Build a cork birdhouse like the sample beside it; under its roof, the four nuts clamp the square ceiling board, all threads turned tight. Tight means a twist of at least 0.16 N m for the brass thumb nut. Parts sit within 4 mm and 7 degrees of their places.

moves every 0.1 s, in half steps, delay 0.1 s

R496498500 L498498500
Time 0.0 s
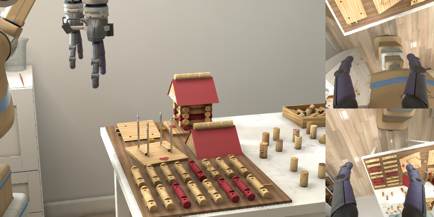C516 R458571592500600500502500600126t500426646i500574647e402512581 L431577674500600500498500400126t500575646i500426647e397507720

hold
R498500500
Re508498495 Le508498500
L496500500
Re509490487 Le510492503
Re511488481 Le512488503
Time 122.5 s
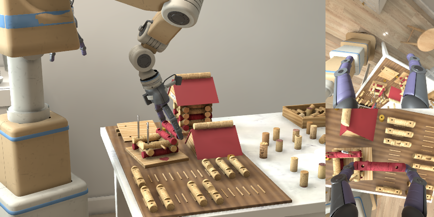C516 R501620638535593514536501407113t500435647i500565647e511526595 L411589753500600500569500573126t500575646i500426647e372492778

R424464565498496499500e479482672
R424464565498496499500e460460680
R425468561497496500500e442448664
R431474556497496500500e432446639
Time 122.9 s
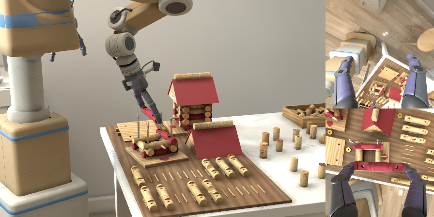C516 R485613652534593516540501408113t500435647i500565647e503520631 L410589753500600500569500573126t500575646i500426647e372492778

R454498535e445468587
R476518515
R493516502500500500500
hold
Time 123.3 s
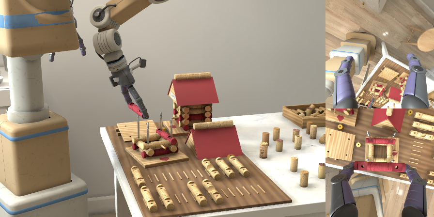C516 R479614658534593515541500409113t500435647i500565647e496517642 L410589753500600500569500573126t500575646i500426647e372492778

hold
R497498498
hold
hold
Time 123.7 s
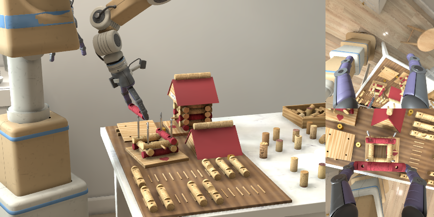C516 R478614658534593516541500409113t500435647i500565647e495517642 L410589753500600500568500573126t500575646i500426647e372492778

R499498494
R500498493
hold
hold
hold
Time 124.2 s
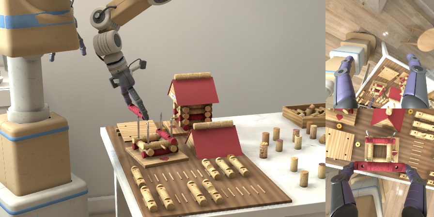C516 R479614657534593516541500409113t500435647i500565647e496518642 L410589753500600500569500573126t500575646i500426647e372492778

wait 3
R509506502
R518512506
R518516503
R510516500
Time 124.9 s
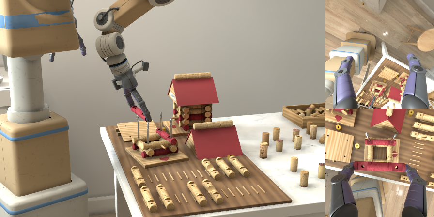C516 R482617658534593515541500409113t500435647i500565647e498519639 L410589753500600500569500573126t500575646i500426647e372492778

R503512500
R501510498
R500510497
R498508496
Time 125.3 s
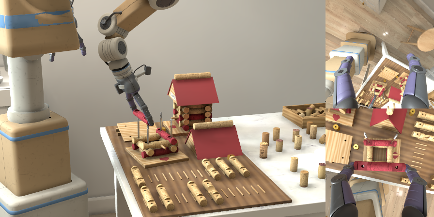C516 R482620659534593515541500409113t500435647i500565647e498521638 L410589753500600500569500573126t500575646i500426647e372492778

hold
hold
R498498499
hold
R500500497
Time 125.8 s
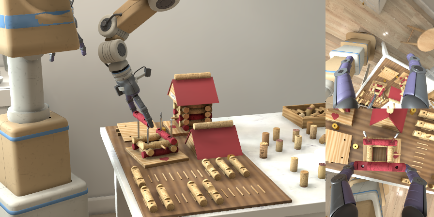C516 R482621659534593516541500409113t500435647i500565647e498521638 L410589753500600500569500573126t500575646i500426647e372492778

R500516497e504520485
R500536497e505542474
R498550496e503558462
R498554496e501564456
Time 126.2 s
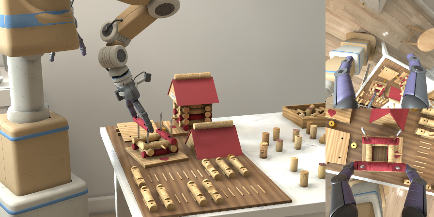C516 R482628659534593515541500409113t500435647i500565647e498529634 L410589753500600500569500573126t500575646i500426647e372492778

R500548497e499552462
R500544497e496536475
R497532498
R497518498
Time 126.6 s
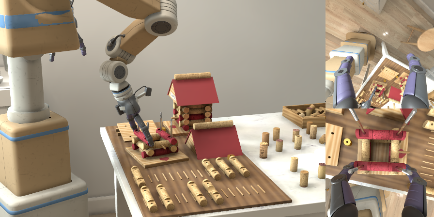C516 R482638659535593515541500409113t500435647i500565647e497538628 L410589753500600500568500573126t500575646i500426647e372492778

R498508499
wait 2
Rt500527502i500455500
Rt500509502i500485503
Rt500499500i500501500e504506488
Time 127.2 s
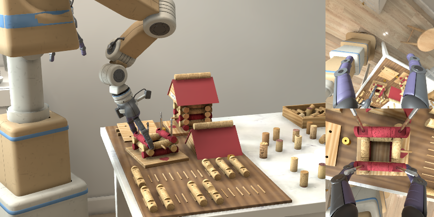C516 R482639659535592515541499409114t500435647i500565647e497539628 L410589753500600500569500573126t500575646i500426647e372492778

Rt500497500i500503500
Rt500496500i500504501
hold
Rt500498500i500501500
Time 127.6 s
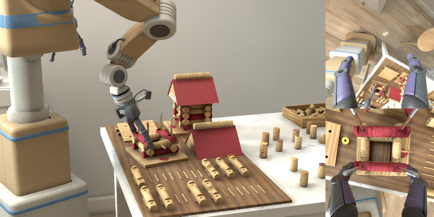C516 R482639659535593515541500409122t500431647i500570647e497540627 L410589753500600500569500573126t500575646i500426647e372492778

Rt500498500
hold
Ri500501500
R498494496i500501500e503504490
R498474496t500500499e507496490
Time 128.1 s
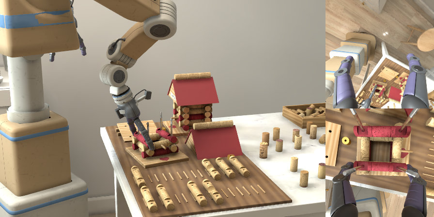C516 R482639659534593516541500409126t500428647i500571647e497540626 L410589753500600500569500573126t500575646i500426647e372492778

R500448497e511482498
R502420497499500502500e517464508
R508402493e523448510
R531408478499504502500
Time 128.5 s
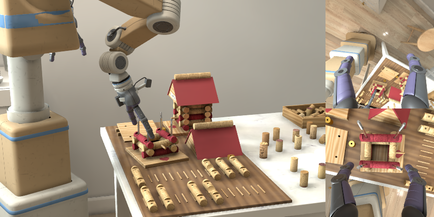C516 R483624658533593516541501409126t500429646i500571647e501533626 L410589753500600500569500573126t500575646i500426647e372492778

R556428462498508503500
R577456447498510506500
R588480439498510506500
R592492437498510506500
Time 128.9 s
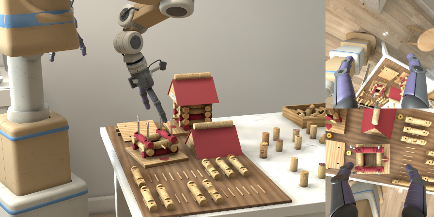C516 R498614648531594512535501406126t500428646i500571647e511522608 L410589753500600500569500573126t500575646i500426647e372492778

R591496438498508506500
R590494440498508506500
R588496439498508506500
R588502439498508506500
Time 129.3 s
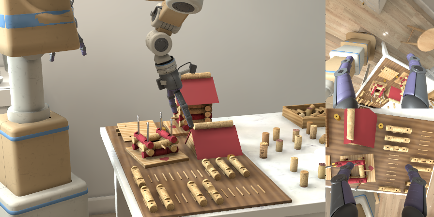C516 R517613635527596509529501404126t500428646i500571647e513517585 L410589753500600500569500573126t500575646i500426647e372492778

R586512442498508506500
R566542455498506503500
R546574469498506503500
R519592484
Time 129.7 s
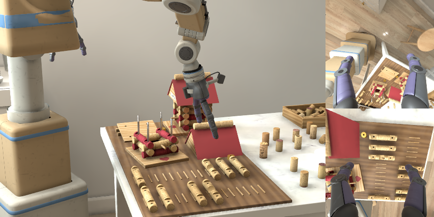C516 R533623626523597506524500403126t500428646i500571647e511519579 L410589753500600500568500573126t500575646i500426647e372492778

R504594495e492554534
R496572499e493542532
R493548500
R493524502
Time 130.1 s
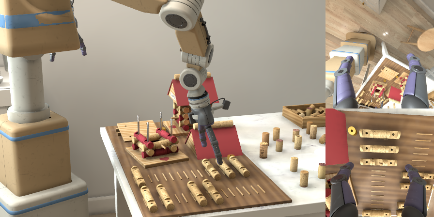C516 R534639625523597505523500403126t500428646i500571647e510528585 L411589753500600500569500573126t500575646i500426647e372492778

R494508501
hold
hold
hold
hold
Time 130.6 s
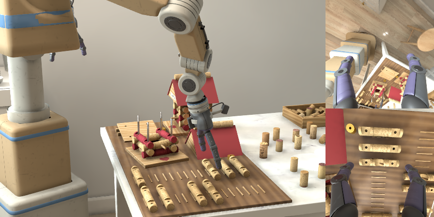C516 R533640625524597506524500403126t500428646i500571647e509529585 L410589753500600500569500573126t500575646i500426647e372492778

R498496503
hold
hold
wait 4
R500510497
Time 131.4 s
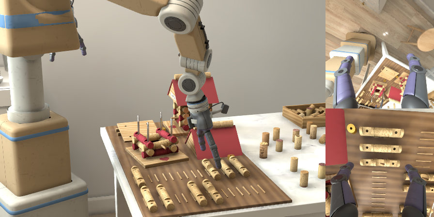C516 R533640625524597506524500403126t500428646i500571647e509529585 L410589753500600500569500573126t500575646i500426647e372492778

R501524498
R500532500
R498532499
R498526499
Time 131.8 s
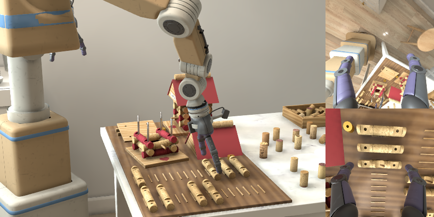C516 R534646625523597505524500403126t500428646i500571647e508534588 L410589753500600500569500573126t500575646i500426647e372492778

R498520499
R498510499
hold
hold
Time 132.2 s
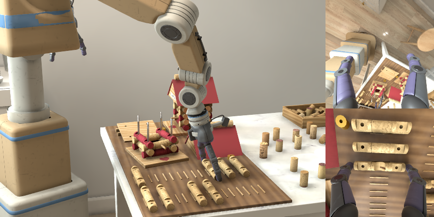C516 R534650625523597506524500403126t500428646i500571647e507536590 L410589753500600500569500573126t500575646i500426647e372492778

Rt500506500i500495500
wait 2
Rt500500501i500499500
Rt500512503i500479504
Rt500527504i500458503
R498494499t500538501i500442497
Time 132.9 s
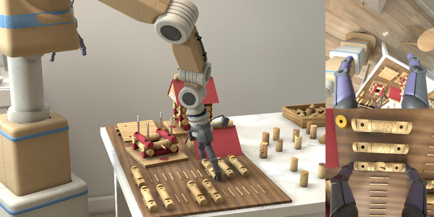C516 R534650625524597506524500403114t500434647i500565647e507536590 L410589753500600500569500573126t500575646i500426647e372492778

R498474499
R498450499500502500500t500538500i500443495
R494428501500508500500
R492416504500514500500
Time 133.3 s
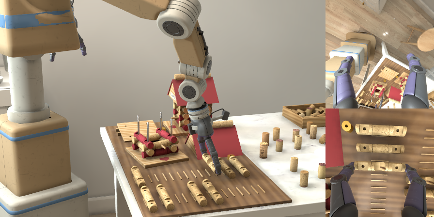C516 R534640625524597505521500402113t500435647i500565647e509530586 L411589753500600500569500573126t500575646i500426647e372492778

R486426509500524500500
R480438517500532500500
R472452524499538502500
R466462529499540502500
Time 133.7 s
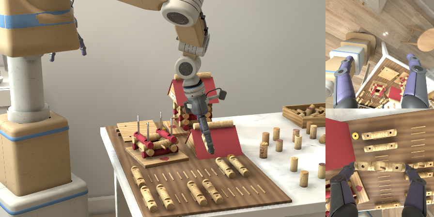C516 R530627629524597501500501400113t500435647i500565647e511524586 L410589753500600500569500573126t500575646i500426647e372492778

R459470532499540502500
R455476534500538500500
R455480537498540499500
R455480537498540499500e497502570
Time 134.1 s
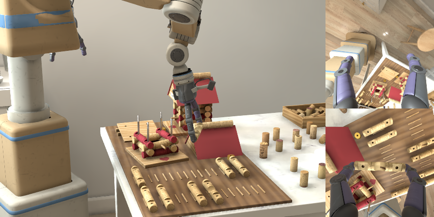C516 R521622636524597494471501404113t500435647i500565647e511526596 L410589753500600500569500573126t500575646i500426647e372492778

R455482537499540502500e498490573
R456482535500538500500e496482572
R456480535500540500500e492478574
R455480534500540500500e489472574
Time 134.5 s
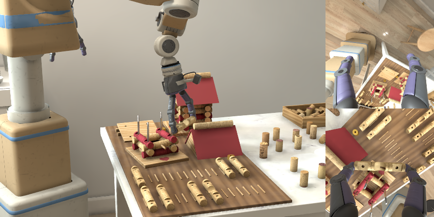C516 R512619644521597487445501416113t500435647i500565647e511522610 L410589753500600500569500573126t500575646i500426647e372492778

R456482535499540502500e485474574
R456482535499540502500e483476567
R458480533500538500500e480478560
R458480533500538500500e477472560
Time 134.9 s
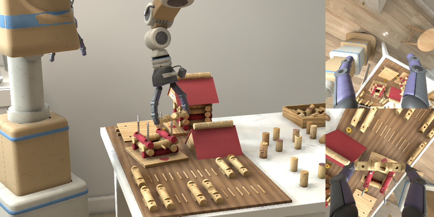C516 R503615651516597482424500435113t500435647i500565647e507517624 L410589753500600500569500573126t500575646i500426647e372492778

R459482532500538500500e475476556
R460486530500536500500e477484545
R472496521500526500500e482498527
R484508511502516501500e489508514
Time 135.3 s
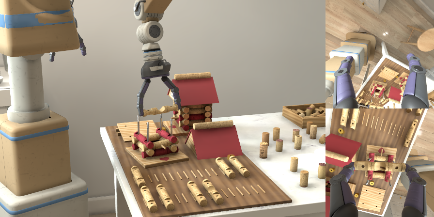C516 R495613658511597478410500456113t500435647i500565647e503513634 L410589753500600500569500573126t500575646i500426647e372492778

R493508502502508501500
hold
R498498496
hold
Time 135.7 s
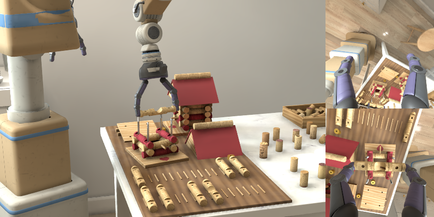C516 R494614658510597478409500459113t500435647i500565647e502514634 L410589753500600500569500573126t500575646i500426647e372492778

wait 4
R500498497
hold
R501498496
R502498494
hold
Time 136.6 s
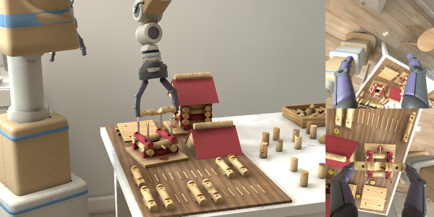C516 R494614658510597478409500459113t500435647i500565647e502514634 L410589753500600500569500573126t500575646i500426647e372492778

R500498497
hold
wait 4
R504504485
R508510476
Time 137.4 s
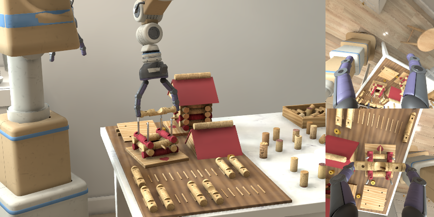C516 R495614658510597478409500459113t500435647i500565647e503515633 L410589753500600500569500573126t500575646i500426647e372492778

R507514478
R504516485
R502514491
R501510496
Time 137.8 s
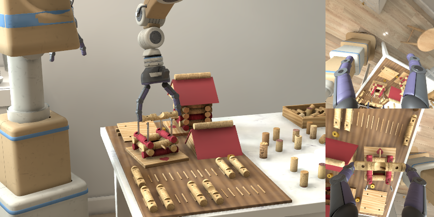C516 R496618654510597478409500459113t500435647i500565647e504517631 L410589753500600500569500573126t500575646i500426647e372492778

R498508499
R498508499
R500504497
hold
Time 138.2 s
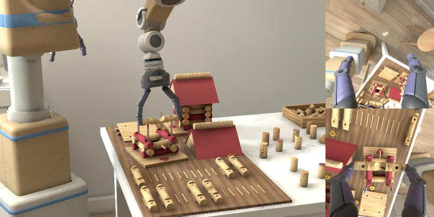C516 R496620654510597478409500459113t500435647i500565647e503518632 L410589753500600500569500573126t500575646i500426647e372492778

R498498496
hold
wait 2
R500514497
R500532497
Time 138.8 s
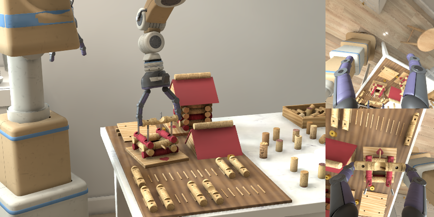C516 R496621654510597478409500459113t500435647i500565647e503519632 L410589753500600500569500573126t500575646i500426647e372492778

R500544497
R500548497
R498542499
R498534499
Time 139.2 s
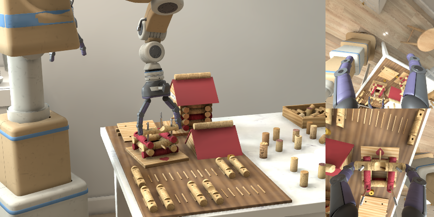C516 R496631654510597478409500459113t500435646i500565647e500526633 L410589753500600500569500573126t500575646i500426647e372492778

R500524497
R498516496
R498512496
hold
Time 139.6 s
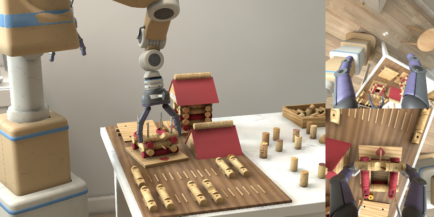C516 R496634654511597478409501459113t500436646i500565647e498528634 L410589753500600500569500573126t500575646i500426647e372492778

hold
hold
R498502496
R498496496
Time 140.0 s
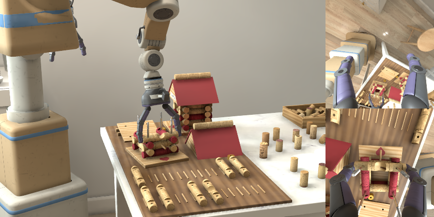C516 R496634654511597478409501459113t500436646i500566647e499528634 L410589753500600500569500573126t500575646i500426647e372492778

R499496494
hold
R496498495
R495498496
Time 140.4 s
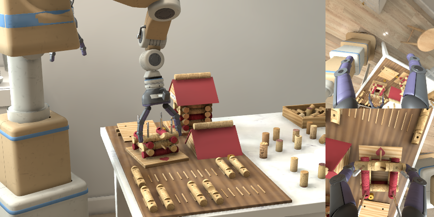C516 R496634654510597478409500459113t500436646i500566647e499528633 L410589753500600500569500573126t500575646i500426647e372492778

hold
R497498500
R500498500
R502498497
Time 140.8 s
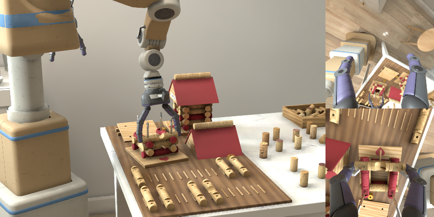C516 R496634654510597478409500459113t500436646i500566647e499528633 L410589753500600500569500573126t500575646i500426647e372492778

hold
R499498494
hold
R495498496
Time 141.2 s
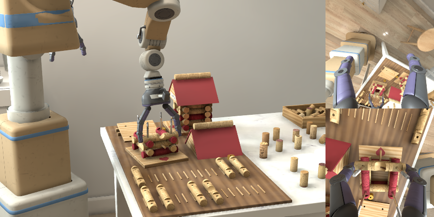C516 R496634654510597478409500459113t500436646i500566647e499528633 L410589753500600500569500573126t500575646i500426647e372492778

R497500498
R500500500
hold
R501498498
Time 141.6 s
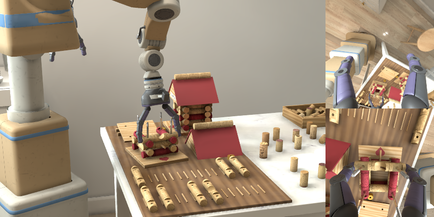C516 R496634654510597478409500459113t500436646i500566647e499528633 L410589753500600500569500573126t500575646i500426647e372492778

R501500496
hold
R498504496
R498508496
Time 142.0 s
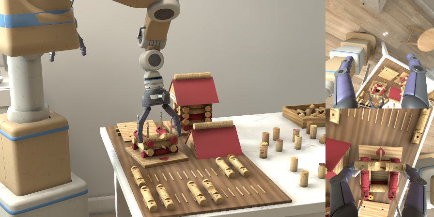C516 R496634654510597478409500459113t500436646i500566647e499528633 L410589753500600500569500573126t500575646i500426647e372492778

R498508496
hold
hold
R500500497
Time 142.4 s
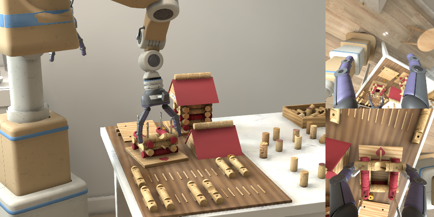C516 R496635654511597478409501459113t500436646i500566647e498529633 L410589753500600500569500573126t500575646i500426647e372492778

R500496497
R500496497499500502500
R497496498
hold
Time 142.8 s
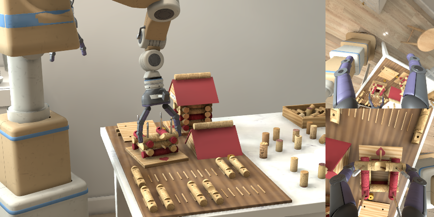C516 R496634654510597478409500459113t500436646i500566647e498528634 L410589753500600500569500573126t500575646i500426647e372492778

R496498495
R500498493
R502498494
R502498497
